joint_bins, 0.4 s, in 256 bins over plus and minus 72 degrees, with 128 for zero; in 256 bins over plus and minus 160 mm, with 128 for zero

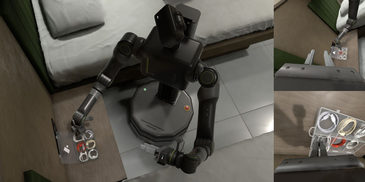R joints 16 21 66 18 -63 23, 550 -398 43, 32 -7 -94, 44 90 9, 5. L joints 56 27 90 -78 89 -92, 574 95 632, 2 -97 -25, -54 20 -82, 33. Torso joints 558. Camera 894 205 1843, -41 -20 -89, -45 89 1

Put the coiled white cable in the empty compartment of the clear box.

127 126 131 122 122 133 16 128 128 128 128 128 128 75 128
